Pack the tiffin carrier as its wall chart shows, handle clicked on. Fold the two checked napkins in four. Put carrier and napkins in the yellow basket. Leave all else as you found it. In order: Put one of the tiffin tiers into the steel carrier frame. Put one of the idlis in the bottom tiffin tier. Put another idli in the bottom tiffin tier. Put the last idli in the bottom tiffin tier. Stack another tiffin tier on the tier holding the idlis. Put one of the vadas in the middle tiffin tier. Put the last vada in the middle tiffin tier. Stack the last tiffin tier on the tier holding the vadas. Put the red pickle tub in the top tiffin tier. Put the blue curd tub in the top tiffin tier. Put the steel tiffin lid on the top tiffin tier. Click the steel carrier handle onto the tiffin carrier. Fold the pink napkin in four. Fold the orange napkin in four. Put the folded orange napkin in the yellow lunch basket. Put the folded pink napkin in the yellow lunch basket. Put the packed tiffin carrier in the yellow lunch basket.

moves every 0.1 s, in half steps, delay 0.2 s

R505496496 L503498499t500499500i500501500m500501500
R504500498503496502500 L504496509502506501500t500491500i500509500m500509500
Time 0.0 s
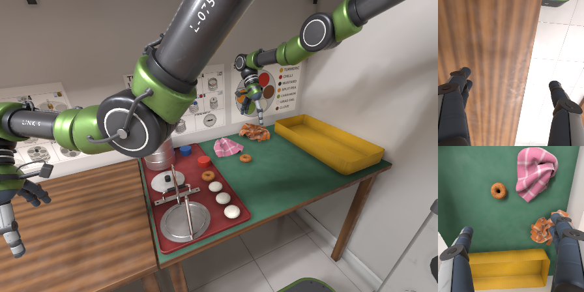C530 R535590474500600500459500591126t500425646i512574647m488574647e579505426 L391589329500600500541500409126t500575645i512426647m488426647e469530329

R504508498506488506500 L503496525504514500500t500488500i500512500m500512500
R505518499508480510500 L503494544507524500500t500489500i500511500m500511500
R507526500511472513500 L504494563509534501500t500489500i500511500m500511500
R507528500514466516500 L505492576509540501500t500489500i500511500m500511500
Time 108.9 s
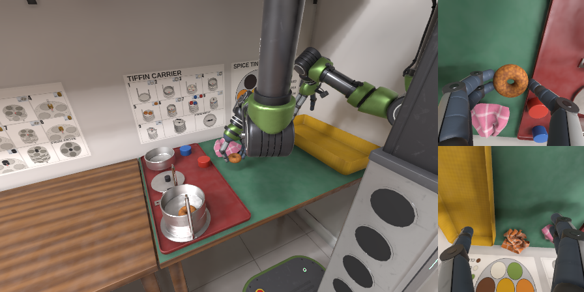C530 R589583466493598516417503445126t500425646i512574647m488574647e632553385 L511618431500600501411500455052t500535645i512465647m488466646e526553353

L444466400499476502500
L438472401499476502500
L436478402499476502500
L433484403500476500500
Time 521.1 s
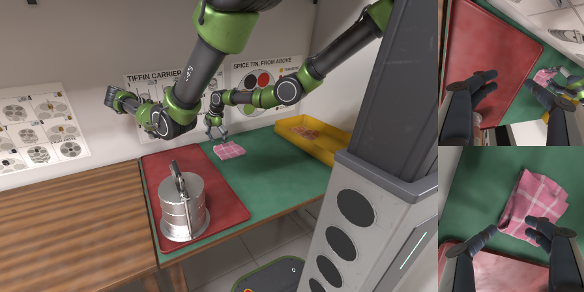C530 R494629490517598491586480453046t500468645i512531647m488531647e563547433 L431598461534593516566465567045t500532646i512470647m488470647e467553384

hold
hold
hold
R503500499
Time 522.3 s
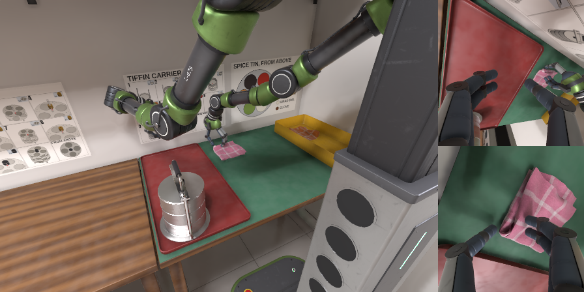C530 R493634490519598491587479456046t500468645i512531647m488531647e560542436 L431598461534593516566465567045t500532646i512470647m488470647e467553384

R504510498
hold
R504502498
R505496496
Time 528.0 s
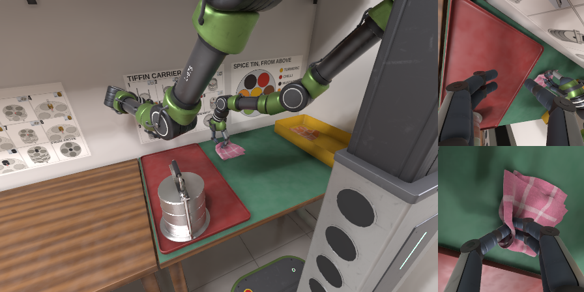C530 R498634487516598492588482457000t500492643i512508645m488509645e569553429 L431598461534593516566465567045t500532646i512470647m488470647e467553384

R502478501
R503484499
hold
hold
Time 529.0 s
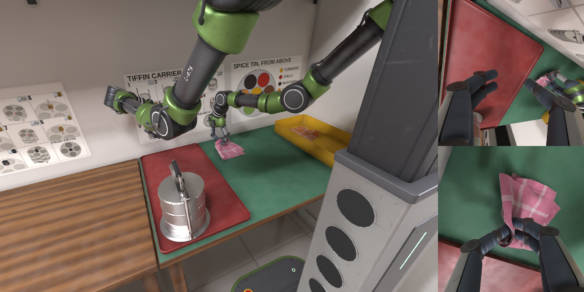C530 R498629487516598492588482457000t500492643i512508645m488509645e570554429 L431598461534593516566465567045t500532646i512470647m488470647e467553384

R523454488499492497500
R526448488498492496500
R526446488498490496500
R526446488499490495500
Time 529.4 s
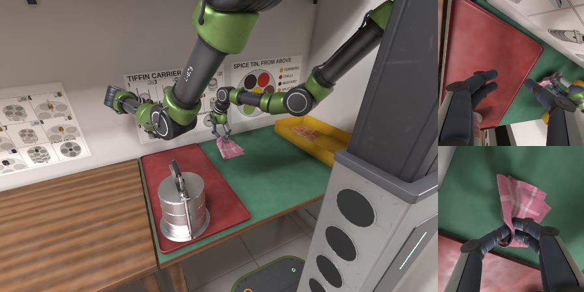C530 R501623486517598493590482460000t500492643i512508645m488509645e572556427 L431598461534593516566465567045t500532646i512470647m488470647e467553384

R527448486500486496500
R528446489503480490500
R529448487506474487500
R528446489508470484500
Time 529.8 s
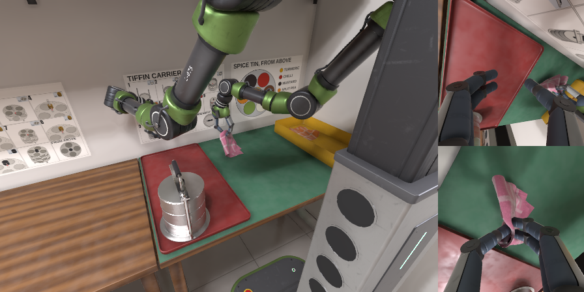C530 R505614484520598494592479466000t500492643i512508645m488509645e575558425 L431598461534593516566465567045t500532646i512470647m488470647e467553384

R528448489508468484500
R530448490509466482500
R531448491509466482500
R532448489509466482500
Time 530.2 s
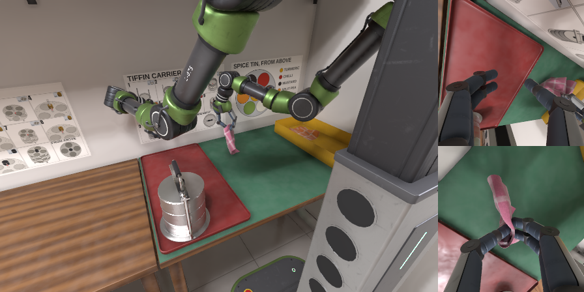C530 R509606483528596502594473481000t500492643i512508645m488509645e576559423 L431598461534593516566465567045t500532646i512470647m488470647e467553384

R530450490508466484500
R525460490507472485500
R519468493505480489500
R512482496
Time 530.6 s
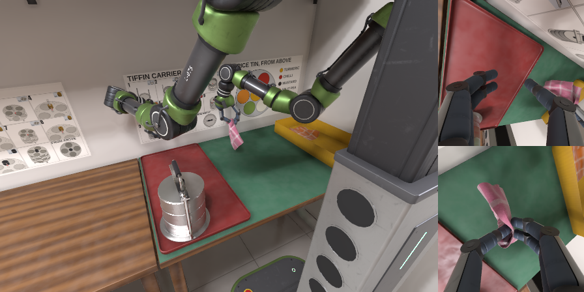C530 R514598482536592513593464498000t500492643i512508645m488509645e576560421 L431598461534593516566465567045t500532646i512470647m488470647e467553384

R508490498
hold
hold
hold
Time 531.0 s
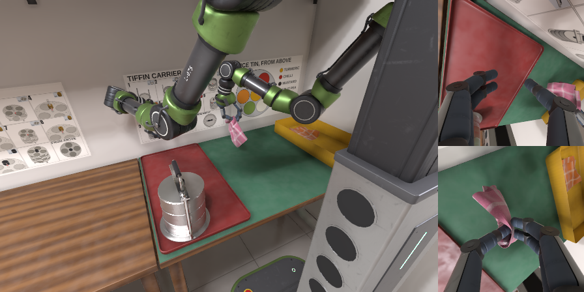C530 R516595481539591517592460503000t500492643i512508645m488509645e576560420 L431598461534593516566465567045t500532646i512470647m488470647e467553384

hold
hold
hold
hold
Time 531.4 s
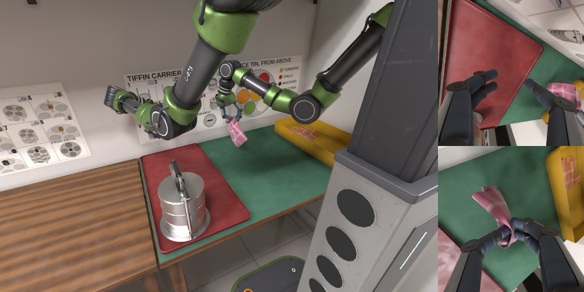C530 R516595481539591517592460503000t500492643i512508645m488509645e576560420 L431598461534593516566465567045t500532646i512470647m488470647e467553384

B496500500
B486501500
B471503500
B457504500
B447505500
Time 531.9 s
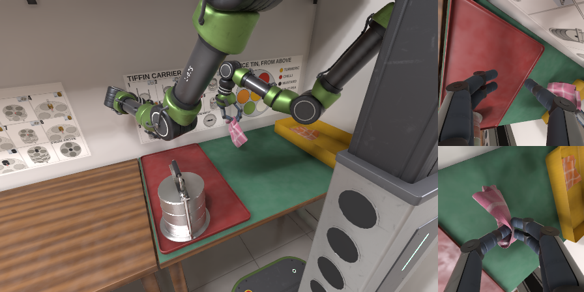C530 R516595480539591517592460503000t500492643i512508645m488509645e577560418 L432599460534593515566465567045t500532646i512470647m488470647e468553382

R503494490502498501500 B442505500
B443505500
B450504500
B461504500
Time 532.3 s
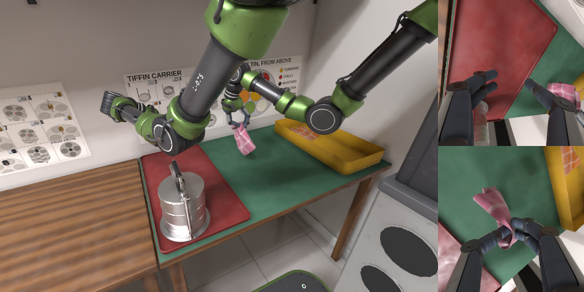C530 R524594458539591517592460503000t500492643i512508645m488509645e584561398 L439598438534593516566465566045t500532646i512470647m488470647e475553362

B475502500
R501502505 B490501500
hold
hold
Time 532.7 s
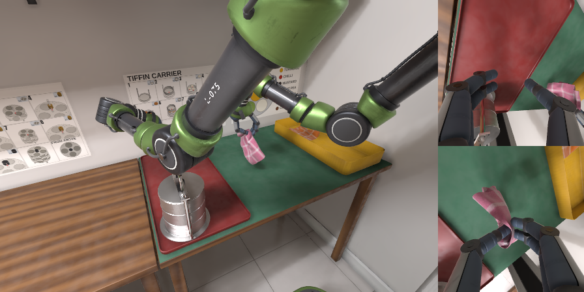C530 R529594441538591518592461504000t500492643i512508645m488509645e589560381 L445598421534593516566465566045t500532646i512470647m488470647e480552346

R502500501
hold
hold
hold
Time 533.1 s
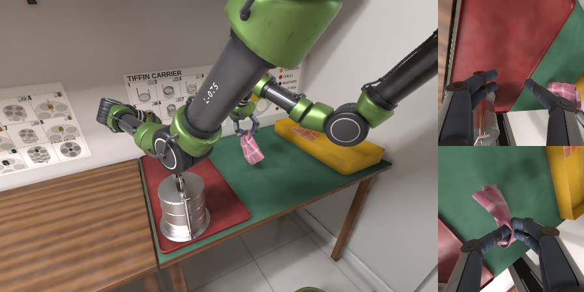C530 R529595443539591517592460504000t500492643i512508645m488509645e589560381 L445599423534593515566465567045t500532646i512470647m488470647e481552345

hold
hold
hold
hold
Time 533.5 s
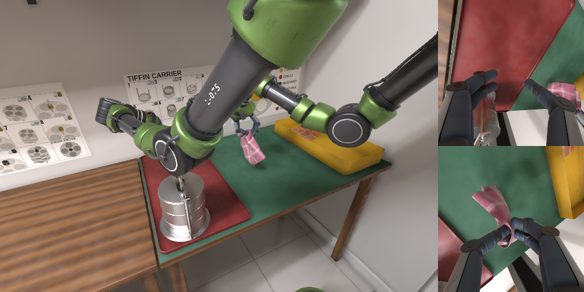C530 R529594441538591518592460504000t500492643i512508645m488509645e590561381 L445598421534593516566465567045t500532646i512470647m488470647e481553345

hold
hold
hold
hold
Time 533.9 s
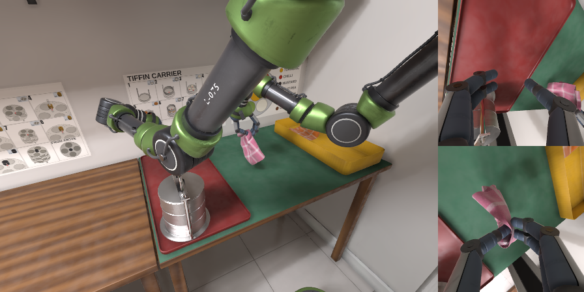C530 R529595442538591517592460504000t500492643i512508645m488509645e590561381 L445598422534593516566465567045t500532646i512470647m488470647e481553345

hold
R518496509502494497500
R538492518503488490500
R561488527507480485500
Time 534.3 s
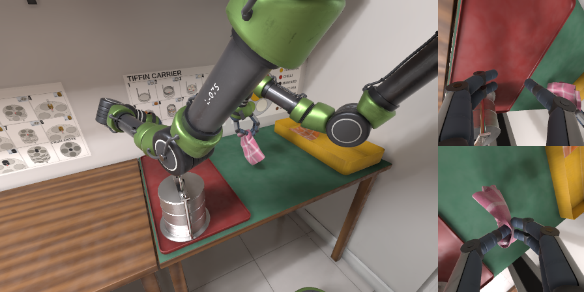C530 R529595442538591518592460504000t500492643i512508645m488509645e590560381 L445598422534593516566465567045t500532646i512470647m488470647e481553345

R577486535507474481500
R586484540508470479500
R589484542509470477500
R589482542509470477500
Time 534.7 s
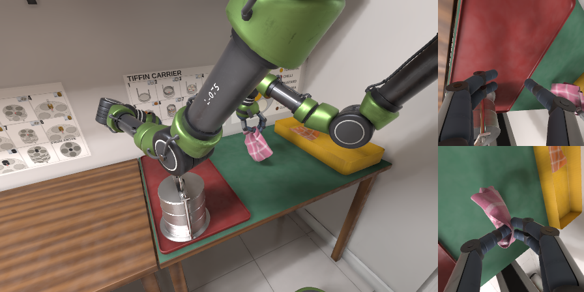C530 R539593447543587525587453513000t500492643i512508645m488509645e592562381 L445598422534593516566465567045t500532646i512470647m488470647e481553345

R589484542509470477500
R589484542509470477500
R591484543509470477500
R592484542510470476500
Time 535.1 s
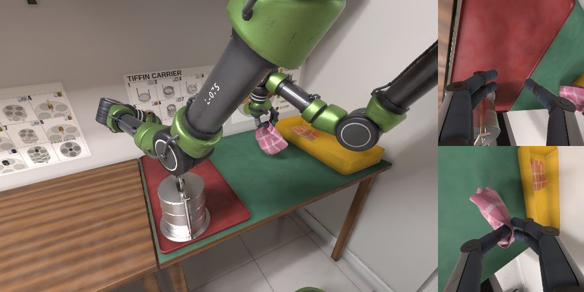C530 R553590454548579538577442524000t500492643i512508645m488509645e597564380 L445598422534593516566465567045t500532646i512470647m488470647e481553345

R591484543509468477500
R589484542509468477500
R589486542509470477500
R592488542509472477500
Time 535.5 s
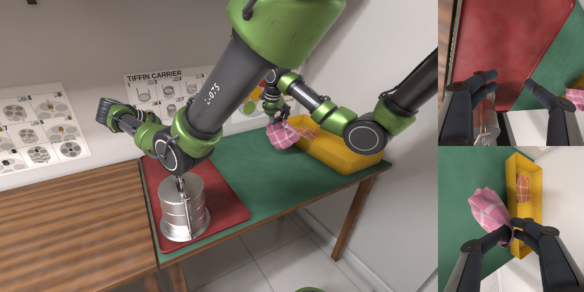C530 R568587462550571550564431534000t500492643i512508645m488509645e603566378 L445598422534593516566465567045t500532646i512470647m488470647e481553345

R592490542511474478500
R592494542511478481500
R592496542512482484500
R591500543512484484500
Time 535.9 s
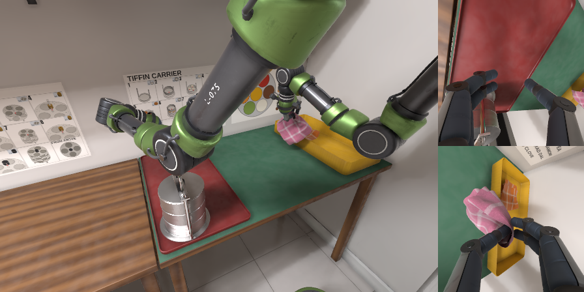C530 R582585470549562562549422539000t500492643i512508645m488509645e609568376 L445598422534593516566465567045t500532646i512470647m488470647e481553345

R593502543512486484500
R591502543512486484500
R592502542512484484500
R592502542512484484500
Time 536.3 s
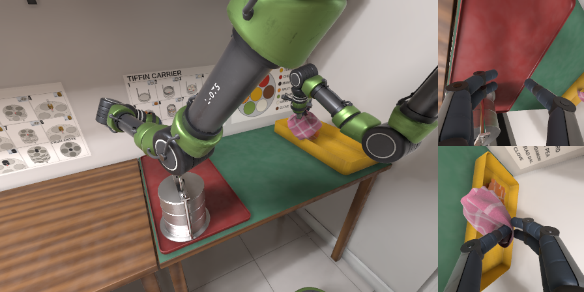C530 R597585477548553570538415538000t500492643i512508645m488509645e615570373 L445598422534593516566465567045t500532646i512470647m488470647e481553345

R592504542512484484500
R592504542511486486500
R592508542512486484500
R589516542512486484500
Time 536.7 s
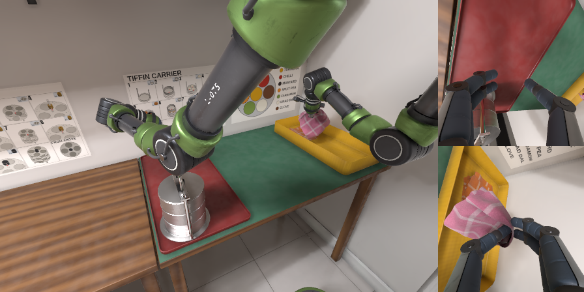C530 R612586485545544578527410535000t500492643i512508645m488509645e620571370 L445598422534593516566465567045t500532646i512470647m488470647e481553345

R584532539511486486500
R571550534511490490500
R556566527509496494500
R538564518
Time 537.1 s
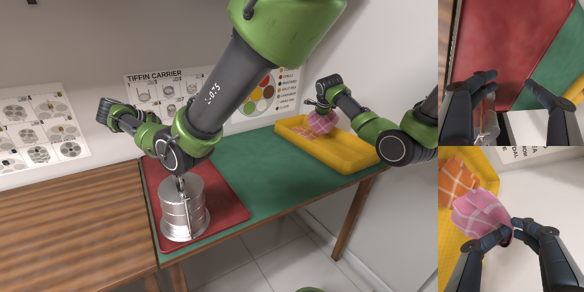C530 R626589492542535584516406531000t500492643i512508645m488509645e623572368 L445598422534593516566465567045t500532646i512470647m488470647e481553345

R526552511504500498500
R513530506
hold
hold
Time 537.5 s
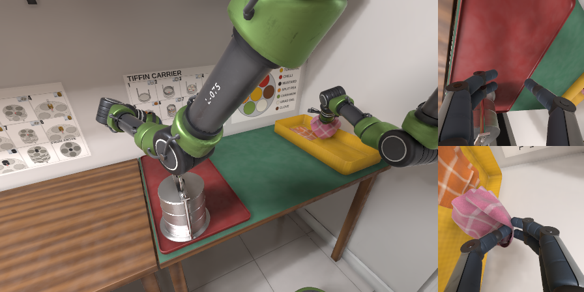C530 R633599496542531585514405528000t500492643i512508645m488509645e624572368 L445598422534593516566465567045t500532646i512470647m488470647e481553345

hold
hold
R501500498
hold
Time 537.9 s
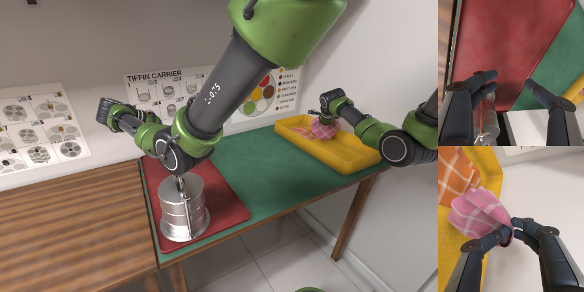C530 R633600496542531585514405528000t500492643i512508645m488509645e624572368 L445598422534593516566465567045t500532646i512470647m488470647e481553345

R499500497
hold
hold
hold
hold
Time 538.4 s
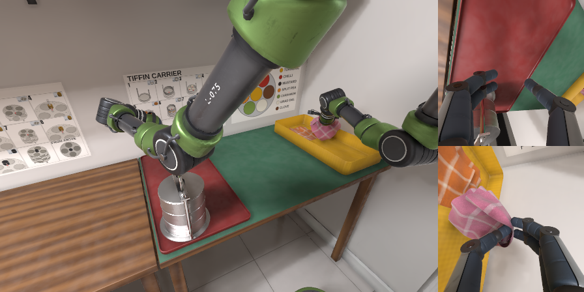C530 R633600496542531585514405528000t500492643i512508645m488509645e624572368 L445598422534593516566465567045t500532646i512470647m488470647e481553345

hold
hold
hold
hold
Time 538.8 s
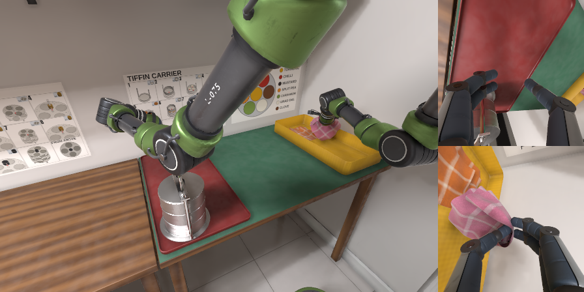C530 R633600496542531585514405528000t500492643i512508645m488509645e624572368 L445598422534593516566465567045t500532646i512470647m488470647e481553345

hold
R498496499498502508500
R494492499494506517500
R488486500492510528500
R484484500490512536500
R482480499487512541500
R480480497486512543500
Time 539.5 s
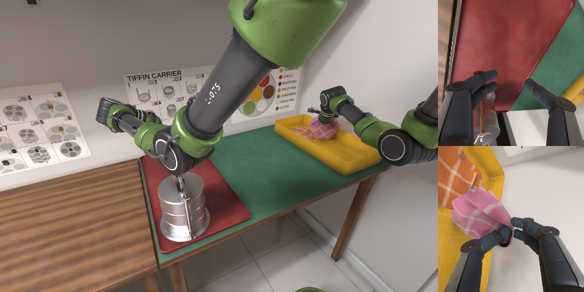C530 R632599496542536583522407530000t500492643i512508645m488509645e624572369 L445598422534593516566465567045t500532646i512470647m488470647e481553345

R479480499486512543500
R481480500486514543500
R482480499486514543500
R482480499486514543500
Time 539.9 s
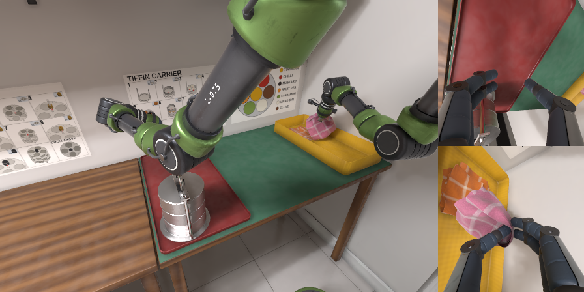C530 R628597496537552577545417534000t500492643i512508645m488509645e624570374 L445598422534593516566465567045t500532646i512470647m488470647e481553345

R484482500486514543500
R486482501486514543500
R488484500486514543500
R490486501486512543500
